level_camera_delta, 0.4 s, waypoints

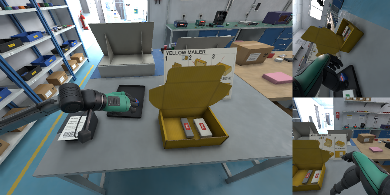R 444 213 171, -53 79 31, 30 -17 94, 96, tips 15 -12 123, 21 106 124, 4 106 125, -13 107 122, -28 104 102. L -98 360 304, -2 88 47, -98 7 -18, 48, tips 15 -15 124, 21 -78 125, 4 -78 126, -13 -79 122, -27 -80 109. Base. Head 6 35. Camera 474, -1 67 74, 100 1 0

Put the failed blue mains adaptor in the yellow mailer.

R500501501500500500500t500500500i500500500m500500500r500500500 L450500590501484501501t500500500i500499500r500500500l500500500 B500500500 E501500
